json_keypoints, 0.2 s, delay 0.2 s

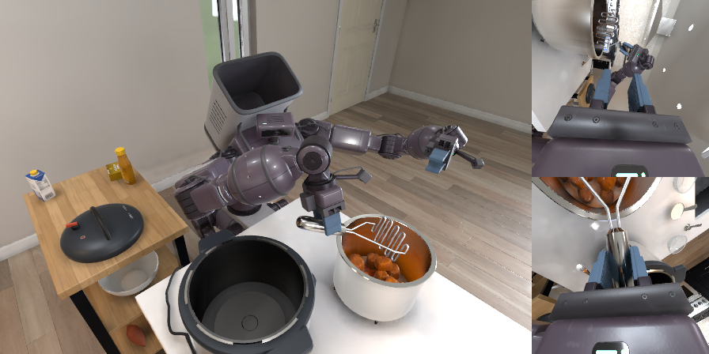R 800 -309 296, 34 1 -94, 88 -35 31, 31. L 842 133 292, 16 -98 -8, -2 -8 100, 30. Camera 1095 -749 800, -62 53 -58, 65 76 -1
{"right": {"points": [759.4, -310.0, 408.8, 777.2, -299.7, 287.9, 822.0, -317.3, 303.6]}, "left": {"points": [823.3, 251.6, 301.0, 841.7, 131.5, 316.7, 842.6, 135.4, 267.3]}}

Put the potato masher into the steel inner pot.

{"right": {"points": [793.3, -257.4, 353.3, 807.4, -264.3, 232.6, 844.1, -276.9, 244.5]}, "left": {"points": [823.3, 251.8, 300.8, 841.6, 131.7, 316.5, 842.5, 135.6, 267.1]}}
